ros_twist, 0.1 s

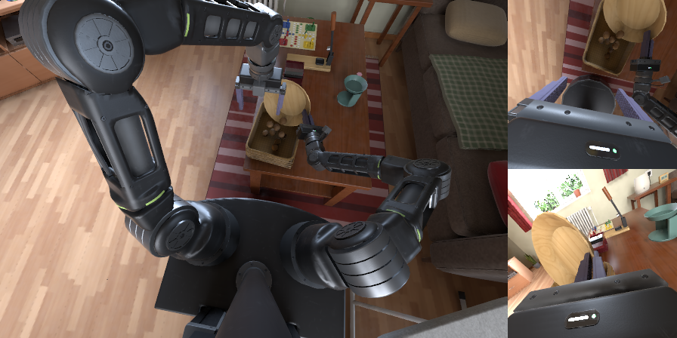R 641 -121 652, 96 21 -17, 17 -96 -22, 5. L 454 65 878, 0 0 -100, 0 -100 0, 110. Camera 2 9 1439, 39 6 -92, 17 -99 0

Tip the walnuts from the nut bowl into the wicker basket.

right_twist: {linear: {x: -0.040, y: 0.015, z: 0.037}, angular: {x: -0.14, y: -0.40, z: 0.00}}
right_gripper: {position: 0.000}
left_twist: {linear: {x: 0.000, y: 0.000, z: 0.000}, angular: {x: 0.00, y: 0.00, z: 0.00}}
left_gripper: {position: 0.110}
